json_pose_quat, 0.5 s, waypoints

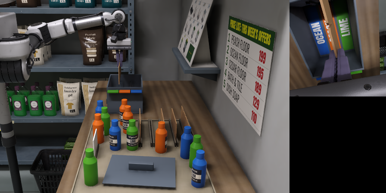R 589 410 217, 0 0 -100, -100 0 0, 2. Base. Camera 668 -1063 587, 3 94 -34, 100 -3 1
{"arm": {"position": [0.589, 0.410, 0.217], "rotation": [0.001, -0.709, 0.705, 0.000], "gripper": 0.002}, "base": [0.000, 0.000, 0.000]}

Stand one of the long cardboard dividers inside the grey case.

{"arm": {"position": [0.589, 0.409, 0.132], "gripper": 0.000}}
